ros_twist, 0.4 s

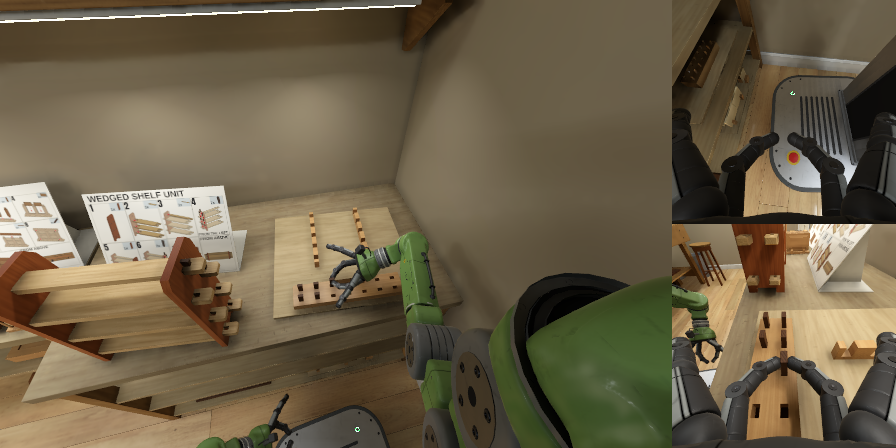R 490 -138 869, 15 90 -41, 99 -16 0, 126, tips 19 -102 130, 18 101 130, -18 9 146, -18 -10 146. L 182 92 544, 0 -71 -71, -100 0 0, 126, tips 18 100 131, 18 -101 130, -18 -13 146, -18 12 146. Base. Head -18 48. Camera 107 -25 1555, 64 -21 -74, -31 -95 0

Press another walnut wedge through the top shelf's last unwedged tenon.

right_twist: {linear: {x: 0.027, y: 0.093, z: 0.175}, angular: {x: 0.20, y: -0.10, z: -0.09}}
right_gripper: {position: 0.126}
right_thumb: {thumb_x: 0.000, thumb_y: 0.000, thumb_z: 0.000}
right_index: {index_x: 0.000, index_y: 0.000, index_z: 0.000}
right_middle: {middle_x: 0.000, middle_y: 0.000, middle_z: 0.000}
right_ring: {ring_x: 0.000, ring_y: 0.000, ring_z: 0.000}
left_twist: {linear: {x: 0.000, y: 0.000, z: 0.000}, angular: {x: 0.00, y: 0.00, z: 0.00}}
left_gripper: {position: 0.126}
left_thumb: {thumb_x: 0.000, thumb_y: 0.000, thumb_z: 0.000}
left_index: {index_x: 0.000, index_y: 0.000, index_z: 0.000}
left_middle: {middle_x: 0.000, middle_y: 0.000, middle_z: 0.000}
left_ring: {ring_x: 0.000, ring_y: 0.000, ring_z: 0.000}
cmd_vel: {linear: {x: 0.000, y: 0.000}, angular: {z: 0.000}}
head: {pan: 0.00, tilt: 0.00}
